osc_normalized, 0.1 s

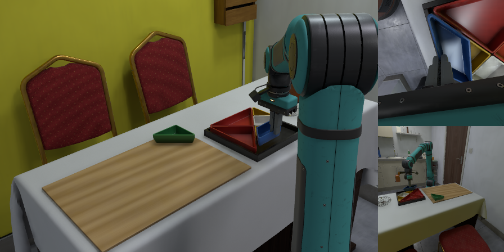R 546 -391 75, 2 0 -100, 100 9 2, 3. Camera -222 442 672, 74 -50 -46, -57 -82 -4

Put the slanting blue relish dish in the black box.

[0.000, 0.000, -0.047, 0.000, 0.000, 0.000, 1.00]
